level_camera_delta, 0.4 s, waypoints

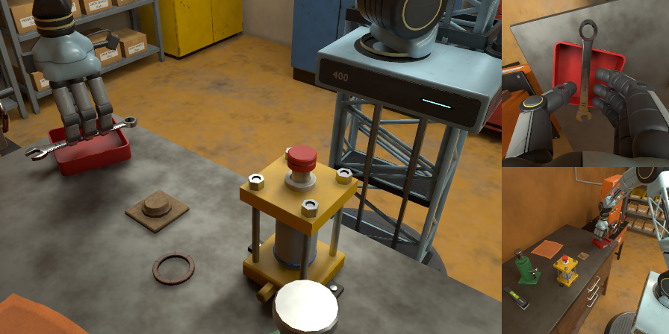R -316 437 747, 2 100 -2, 60 -2 -80, 30, tips 0 -28 176, 30 25 178, 0 25 178, -30 25 178. Base. Camera 1398, 0 58 81, 100 0 0

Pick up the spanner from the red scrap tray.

R500519500500500500499t500500500i500500500m500500500r500500500 B500500500
